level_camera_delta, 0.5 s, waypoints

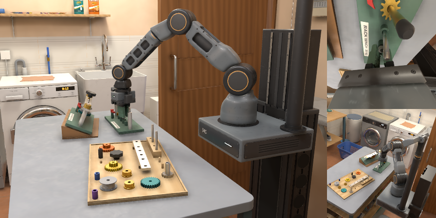R -177 382 1445, 0 100 0, 74 0 67, 13. Base. Camera 439, 0 24 97, 100 0 0

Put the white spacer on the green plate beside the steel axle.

R500505500500500500515 B500500500
